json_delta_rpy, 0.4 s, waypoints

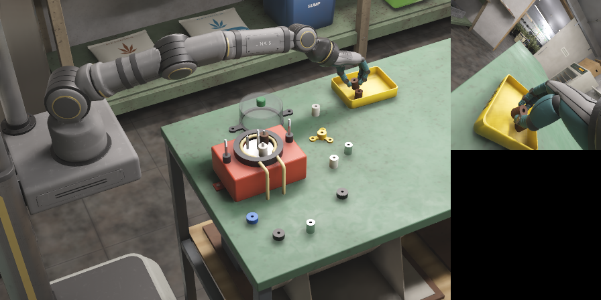R 756 -128 44, 23 -7 -97, 94 -25 24, 14, tips 12 24 104, 20 51 105, 6 51 106. Base. Camera -146 -1448 1173, 29 70 -65, 91 -41 -5

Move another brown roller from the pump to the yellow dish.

{"arm": {"position": {"x": 0.3, "y": 0.2, "z": -14.4}, "rotation": {"roll": 0.2, "pitch": -0.4, "yaw": 0.0}, "grip": 0.00, "thumb": {"thumb_x": 0.1, "thumb_y": 5.3, "thumb_z": -1.1}, "index": {"index_x": -0.4, "index_y": -2.3, "index_z": -0.7}, "middle": {"middle_x": -0.2, "middle_y": -2.2, "middle_z": -1.0}}}
